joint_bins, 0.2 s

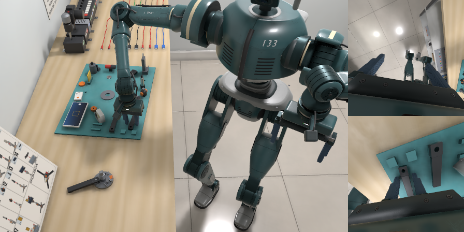R joints 41 82 -75 117 -111 67 17, 291 -383 26, -8 -2 -100, 37 -93 -1, 34. L joints 129 57 -107 112 -65 98 -127, 387 253 372, 0 0 -100, 0 -100 0, 110. Torso joints 394. Base. Camera 1003 269 1025, -59 -37 -71, -53 85 0

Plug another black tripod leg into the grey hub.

128 128 128 128 128 128 128 3 128 128 128 128 128 128 128 255 128 128 128 128
